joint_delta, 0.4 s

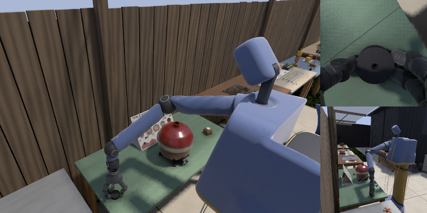R joints 77 -13 -118 68 -59 1 123, 642 325 25, -8 7 -99, 65 76 0, 49, tips 0 -36 176, 15 35 178, -15 37 178. Torso joints 856. Base. Camera -162 720 1211, 62 -59 -51, -68 -74 3

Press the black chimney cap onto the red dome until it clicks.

R503502503504497500501485t500522494i500483496m500482496 B500500500
